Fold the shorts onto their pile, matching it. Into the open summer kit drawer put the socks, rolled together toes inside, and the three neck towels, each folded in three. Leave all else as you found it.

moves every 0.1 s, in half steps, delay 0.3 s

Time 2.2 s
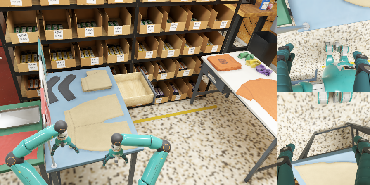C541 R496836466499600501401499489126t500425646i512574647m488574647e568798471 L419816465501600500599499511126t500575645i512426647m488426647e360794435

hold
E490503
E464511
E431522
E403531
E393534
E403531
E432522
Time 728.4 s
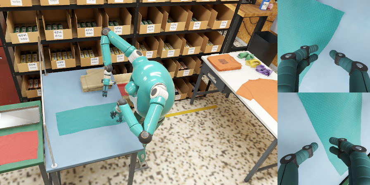C541 R460848638492588453496453412024t500479646i512520647m488520646e456740714 L488849571481596523572529437024t500521645i512480646m488480646e542809498

R488494491524520492500e505460419 L482492497490482492500
R488496491525520490500e508464417 L482494497490482492500
R488498491522522491500e509472426 L482496497492480493500
R490498488517526494500e502492456 L481496499493478495500e469492514
R491496484510530495500e494508487 L480494503497474497500e471480508
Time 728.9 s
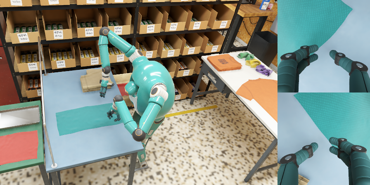C541 R457847636493597478473477406024t500479646i512520647m488520646e455726688 L483847570486599510585517450024t500521645i512480646m488480646e529809503

R490500486506532496500e486520503 L479498505499470497500e472478506
R487500484503532499500e485524511 L479498505499466497500e476486508
R487498482500534500500e485524511 L479498505500466500500e478484509
R488498481500534500500e486524508 L479498505500466500500e478478509
R488498481500532500500e485526505 L479498505500468500500e477488510
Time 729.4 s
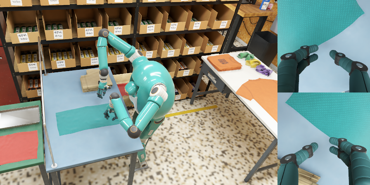C541 R454846632494599489447488416024t500479646i512520647m488520646e453728683 L478847571489599504596512473024t500521645i512480646m488480646e522805506

R487498482500532500500e487524506 L478496507500468500500e479498516
R489500483503534499500e486526503 L478500507501468498500e481502516
R488496481503534499500e487522499 L478498507500466500500e478488513
R488500481501532498500 L479500505498466499500e477480510
R487500482500532500500 L479498505498468499500e478486513
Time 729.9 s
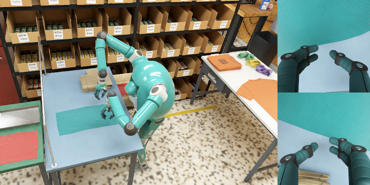C541 R451846627491599492424488437024t500479646i512520647m488520646e450735685 L472846572489599501599511504024t500521645i512480646m488480646e516803509

R487496482500532500500 L479496505501468498500e482494514
R489500483503530499500 L483500504501470498500e483492511
R493500489500518500500 L489500502500482500500e490490505
hold
hold
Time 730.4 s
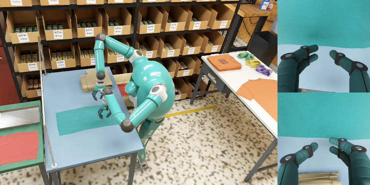C541 R447845623491600496408490462024t500479646i512520647m488520646e448737680 L466846574491600497594510533024t500521645i512480646m488480646e510800512

R500500500500500500500
R500504500t500495500i500505500m500505500 L500502500t500506500i500494500m500494500
R501518498501500498500t500492500i500508500m500508500 L499516504501500498500t500508500i500492500m500492500
R501530496502500494500 L498530506501500496500
R501536496504500495500 L497536507502500494500
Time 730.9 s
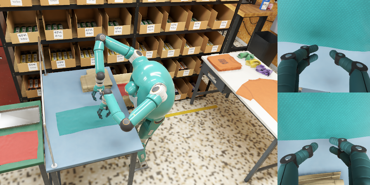C541 R447846622490599496407490465026t500478646i512521647m488521646e448737680 L466846574491599497593510536026t500522645i512479646m488479646e510799512

R502536494501500496500 L498536506
R504536495501500496500 L498534506501500496500
R503536497502500494500 L498536506501500496500
R501536498 L498536506501500496500
R501538498501500498500 L499536504
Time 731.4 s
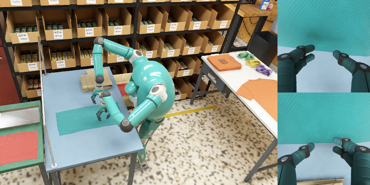C541 R448855621495600498407494464040t500471646i512528647m488528647e445744675 L465855575495600498593506536040t500529645i512472646m488472646e510804515

R501536498 L501536503
R500532500 L502534501
R500518500 L500518500
R500506500e501500492
L500500500
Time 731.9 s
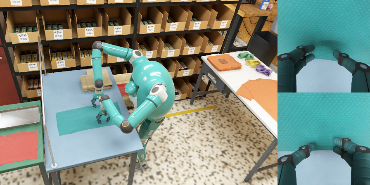C541 R448864621497600499407497464040t500471646i512528647m488528647e443752672 L465864576496600499593504536040t500529645i512472646m488472646e511809516

hold
R500500500
R500502500 L500504500
R500506500 L500506500
R500508500 L500506500
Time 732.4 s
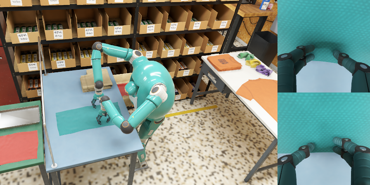C541 R448865621496600499407496464040t500471646i512528647m488528647e443751671 L465865576496600499593504536040t500529645i512472646m488472646e511809516

R500506500 L500506500
R500508500 L500506500
L500508500
Lt500500501
hold
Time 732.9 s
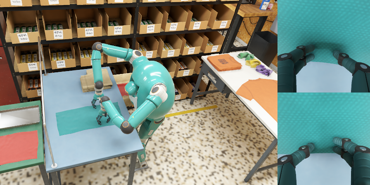C541 R448866621497600499407497464040t500471645i512528647m488528647e443752671 L465866576496600499593504536040t500529645i512472646m488472646e511809516

L498506499
Rt500499501
Rt500504501i500495500m500495500 Lt500496501i500504500m500505500
R498504499t500511501i500488500m500488500 L498506499t500489500i500511500m500512500
Ri500488500 L498504499i500511500
Rt500503500i500499500m500499500 Lt500494500i500504500m500504500
Rt500504499i500496499m500496499 Lt500496499i500502499m500502499
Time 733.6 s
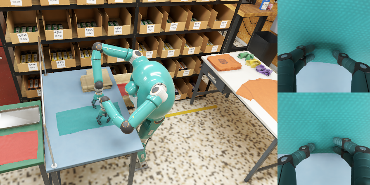C541 R448866621497600499407497464039t500472645i512527647m488528646e443752671 L465866576497600499593503536039t500528645i512473646m488472646e511809517

Rt500507497i500494498m500494498 Lt500493498i500505499m500505499
R497504501t500508498i500492498m500492498 Lt500492498
Li500505499m500505499
Lt500496499i500504499m500504499
R500504500t500502500i500498500m500497500 L501504498t500497499m500504499
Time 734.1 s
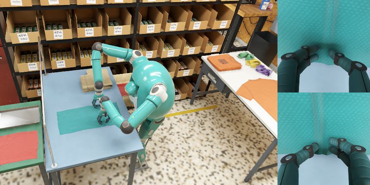C541 R448866621497600499407497464016t500484644i512516646m488517646e443753671 L465866576497600499593503536016t500517644i512483646m488483646e511810517

R500506500t500502500i500498500 L501506498t500497499
R500508500i500498500 Li500502500
Rt500502500i500498500m500498500 Lm500502500
Ri500498500 L500506500
Rm500498500 Lt500499500i500501500m500502500
